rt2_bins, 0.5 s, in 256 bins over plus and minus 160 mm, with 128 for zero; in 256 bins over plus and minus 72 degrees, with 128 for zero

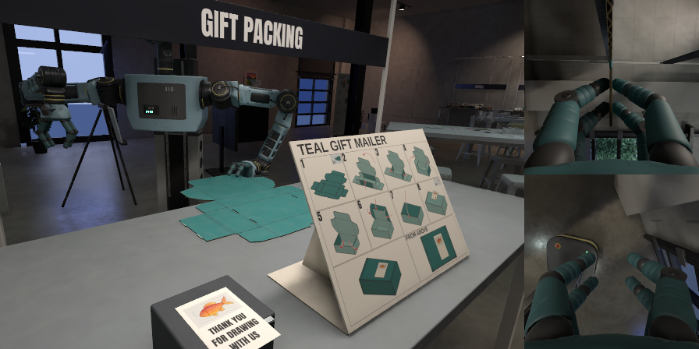R 374 -276 136, 5 0 -100, 24 -97 1, 39, tips 19 -28 131, 19 27 131, -19 27 131, -19 -27 131. L 233 313 7, 90 -44 0, 0 0 100, 0, tips 19 7 130, 19 -9 131, -19 -9 131, -19 8 131. Base. Camera 1457 467 349, -97 -3 -26, -4 100 3

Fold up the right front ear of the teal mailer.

0 128 128 128 128 128 128 166 128 128 128 128 128 128 128 128 128 128 128 128 128 128 128 128 128 128 215 128 136 129 128 122 128 128 121 128 128 136 128 128 128 128
